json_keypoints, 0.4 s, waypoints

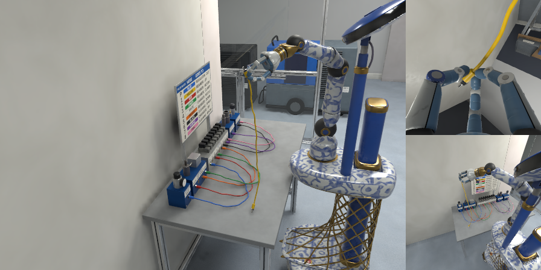R 368 423 1534, 62 70 -35, -75 66 0, 7, tips 0 -16 146, 7 7 144, -4 7 142. Base. Camera 41 1687 1928, 36 -82 -45, -93 -36 -7
{"arm": {"points": [293.1, 338.8, 1576.4, 377.9, 413.5, 1533.9, 357.7, 431.6, 1533.8], "thumb": [0.0, -15.8, 146.1], "index": [7.2, 7.5, 144.2], "middle": [-4.1, 7.4, 142.2]}, "base": [0.0, 0.0, 0.000]}

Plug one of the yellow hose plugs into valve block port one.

{"arm": {"points": [293.9, 339.7, 1564.3, 379.7, 411.2, 1518.0, 357.8, 431.2, 1517.9], "thumb": [0.0, 7.3, 133.0], "index": [-13.9, -8.5, 126.2], "middle": [13.0, -7.5, 127.2]}}
